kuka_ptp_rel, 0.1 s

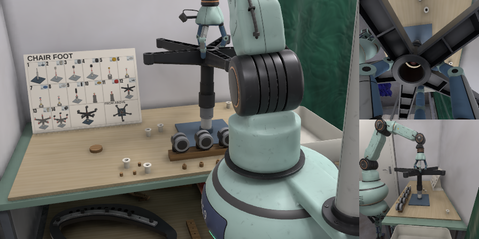R joints 99 29 87 5 65 26, -80 -536 325, 0 0 -100, -61 -80 0, 62, tips 0 -57 146, 24 18 147, -23 18 146. Torso joints 310. Base. Camera 294 576 581, -21 -89 -40, -97 24 -2

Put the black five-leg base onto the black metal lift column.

PTP_REL {A1 0.03, A2 0.10, A3 0.24, A4 0.02, A5 -0.33, A6 -0.07}
GRIP(46.6)
